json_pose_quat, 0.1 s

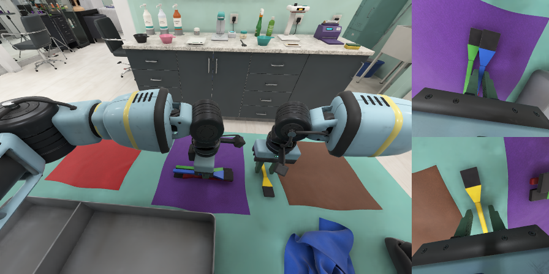R 472 -195 838, 1 1 -100, 8 100 1, 36. L 452 -1 853, 0 0 -100, -99 10 0, 11. Base. Head 0 46. Camera 211 0 1261, 70 0 -72, 0 -100 0
{"right": {"position": [0.472, -0.195, 0.838], "rotation": [0.005, 0.039, 0.999, 0.003], "gripper": 0.036}, "left": {"position": [0.452, -0.001, 0.853], "rotation": [0.001, -0.669, 0.743, -0.001], "gripper": 0.011}, "base": [0.000, 0.000, 0.000], "head": [-0.001, 0.801]}

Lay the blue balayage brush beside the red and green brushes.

{"left": {"position": [0.452, -0.001, 0.851], "gripper": 0.008}}
